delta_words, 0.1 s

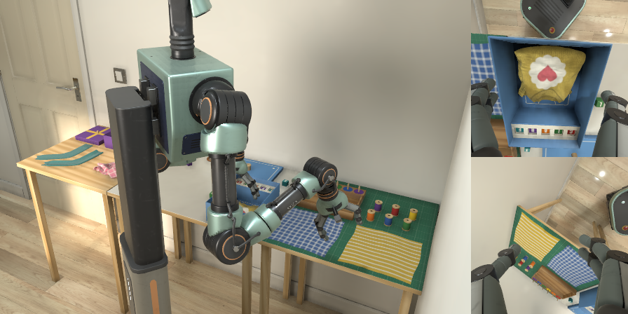R 319 770 1082, 38 91 18, -92 40 -5, 92, tips 0 -55 146, 12 54 147, -12 54 147. L 4 890 1498, 0 100 0, -89 0 46, 126, tips 0 88 137, 12 -87 138, -12 -87 138. Base. Camera 1819, 0 44 90, 100 0 0

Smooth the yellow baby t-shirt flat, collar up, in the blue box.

R right 0 open 1t500500500i500500500m500500500 L left 7 down 8 near 12t500501500i500499500m500499500 B500500500
